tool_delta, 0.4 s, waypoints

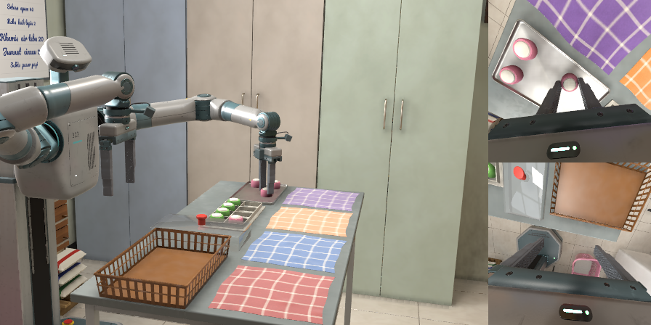R -321 367 1409, 0 100 0, -20 0 -98, 128. L 93 538 2027, 0 100 0, 50 0 -87, 44. Base. Camera 569, 0 21 98, 100 -2 0

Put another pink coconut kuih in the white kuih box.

R500500500 L500500464500500500498
